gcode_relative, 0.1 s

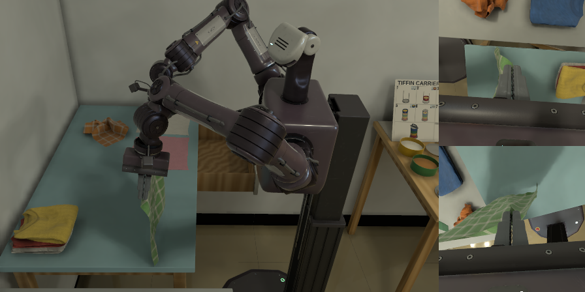R 469 -14 1167, 13 26 -96, -27 -92 -28, 2. L 458 244 1166, 13 15 -98, 99 4 13, 2. Base. Camera 282 1024 1868, -2 -82 -57, -100 -1 4

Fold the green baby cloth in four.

T1 G91 G1 X1.8 Y3.1 Z-3.8 A0.0 B0.0 C0.0 S0.0
T2 G91 G1 X1.9 Y2.4 Z-3.8 A0.0 B0.0 C0.0 S3.0
